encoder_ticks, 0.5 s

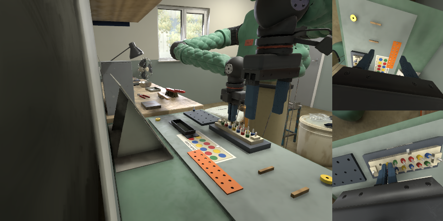R joints 80 1 -98 85 -100 81 -84, 699 272 936, 0 0 -100, 20 98 0, 5. L joints 89 53 -94 74 -90 86 99, 920 514 1072, 0 0 -100, 98 -20 0, 72. Torso joints 783. Base. Camera 1299 707 1193, -50 -81 -30, -84 54 -3
2961,2065,935,3010,914,2970,1094,5,3065,2648,983,2884,1029,3021,3177,72,783,0,0,2048

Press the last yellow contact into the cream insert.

2954,2063,929,3005,908,2963,1092,0,3065,2647,983,2884,1030,3021,3176,72,783,0,0,2048
